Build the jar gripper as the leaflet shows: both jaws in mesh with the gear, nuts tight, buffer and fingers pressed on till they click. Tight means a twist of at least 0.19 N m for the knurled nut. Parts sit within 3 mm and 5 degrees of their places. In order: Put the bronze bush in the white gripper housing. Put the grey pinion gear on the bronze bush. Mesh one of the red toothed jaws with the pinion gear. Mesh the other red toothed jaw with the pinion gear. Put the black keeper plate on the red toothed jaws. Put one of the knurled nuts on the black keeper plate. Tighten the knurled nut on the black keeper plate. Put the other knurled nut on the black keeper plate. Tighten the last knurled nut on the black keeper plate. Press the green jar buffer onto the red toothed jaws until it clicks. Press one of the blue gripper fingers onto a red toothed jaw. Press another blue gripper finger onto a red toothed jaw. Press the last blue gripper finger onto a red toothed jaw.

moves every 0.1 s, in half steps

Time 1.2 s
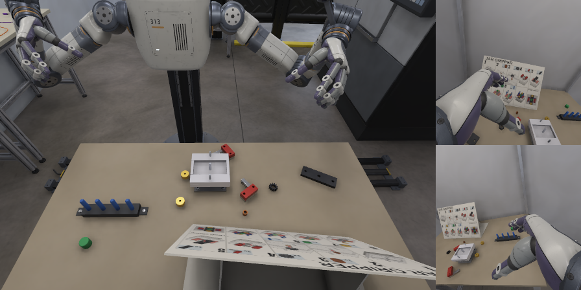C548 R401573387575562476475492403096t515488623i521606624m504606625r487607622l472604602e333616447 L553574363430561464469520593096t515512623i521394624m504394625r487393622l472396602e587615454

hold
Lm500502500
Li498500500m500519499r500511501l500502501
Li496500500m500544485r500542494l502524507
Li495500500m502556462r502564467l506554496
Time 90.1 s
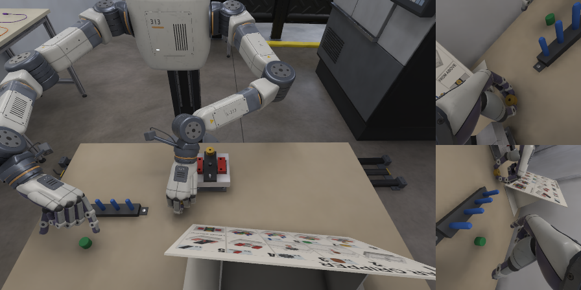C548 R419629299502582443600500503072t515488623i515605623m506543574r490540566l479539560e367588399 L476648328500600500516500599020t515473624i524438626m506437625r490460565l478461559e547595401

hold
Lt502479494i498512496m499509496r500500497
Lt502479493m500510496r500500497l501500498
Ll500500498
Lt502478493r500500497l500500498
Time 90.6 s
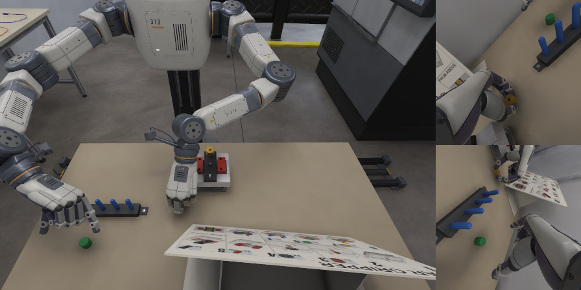C548 R419629299502582443600500503072t515488623i515605623m506543574r490540566l479539560e367588399 L476648328500600500516500599018t515471624i524439626m506438625r490460561l479461555e547595401

Rt500504501i500497501 Li498512496m500511496r500500497l500500498
R500512500t500516501i500481502 L500486500500496500500t502477492m500511495l500499498
R500530500t500516501i500482502 L502464501500492500500i498513495r500499498l500499498
R500548500t500513500i500486500 L505438503500486500500t503476492l500499498
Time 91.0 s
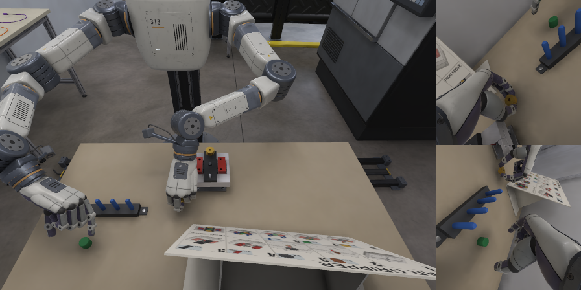C548 R419632299502582443600500503048t515503624i515588626m506543574r490540566l479539560e367589399 L476643328500600500512500599017t515471624i525440625m506438625r490460558l479460552e547594401

R500556500t500512500i500489500 L514420507500478500500t503475491i497513495m499512495r500499498
R500550500t500514500i500488500 L527412514500472500500t503472489i497514495m499513494r499499499l500499499e516452498
R500538500t500504500i500498500e506516502 L539414521500468500500
R502522501t500513499i501489499m500500498r500501499l500500499e502504501 L553422529500468500500i497514495r499498499
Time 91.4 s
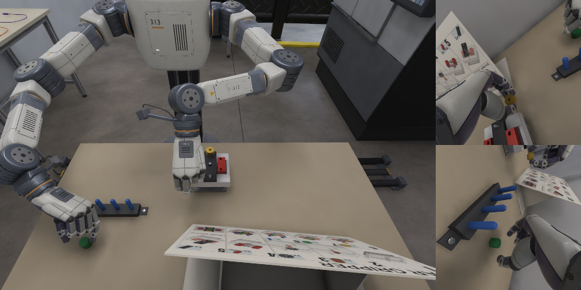C548 R418642299502582443600500503033t515514624i515579625m506543574r490540566l479539560e368594400 L483626331500600500492500600017t515470624i525440626m506437625r490459557l478459551e550585401

Rt500502500i500495500m500501500r500501500l501500500 L564434534500466500500t503473490
Rt500503500i500495500m500500501 L569462537501466498500
Rt500501500i500497500m500500501 L566494535501466498500
Rt501515497i502485497m500500498r500500498l500500498 L546520524501474498500
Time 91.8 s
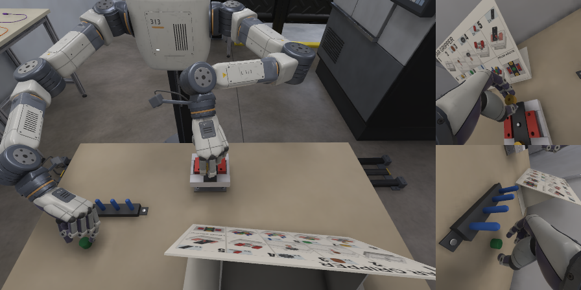C548 R419642299502582443600500503024t515519624i515572625m506544574r490541566l479539560e368594400 L496620338500600499469501595017t515471624i524440626m506437625r490457556l478459551e559582405

Rt500501500i500499500m500500499r500499500l499500500 L524532511503484499500
Rt499499501i499504501m500500501 L507526504501492498500
Rr500500501l500500501 L500512500
Rm500500501
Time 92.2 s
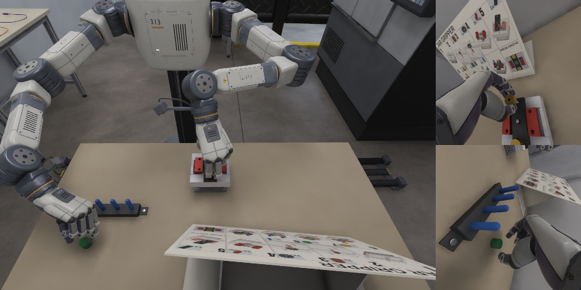C548 R419642299502582443600500503023t515520625i515573626m506544574r490540566l478539560e368594400 L497624339501600500464500593017t515471624i524440626m506437625r490457556l478459551e560584406

Rt500499500
hold
L500502500
L500508500
L497514501
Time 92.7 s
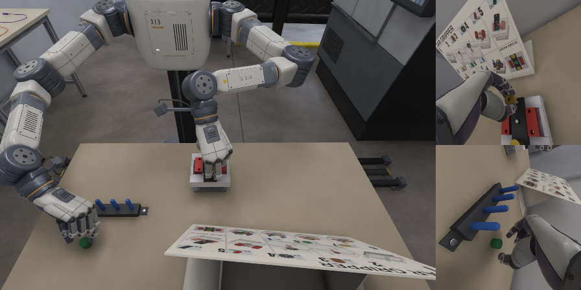C548 R419642299502582443600500503024t515520625i515573626m506544574r490540566l479539560e368594400 L497625339501600500464500593017t515471624i524440626m506437625r490457556l478459551e560584406

L499514502
L500512500
L500508500
hold
